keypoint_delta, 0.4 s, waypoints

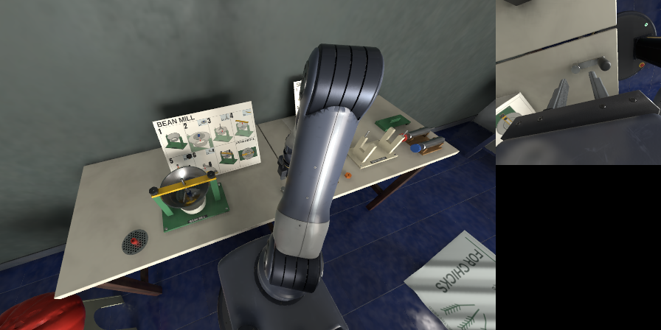R 160 661 425, 0 100 -1, 37 -1 -93, 42. Base. Camera 742, 0 79 62, 100 0 0

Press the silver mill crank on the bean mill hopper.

R500511502499500501499501501 B500500500
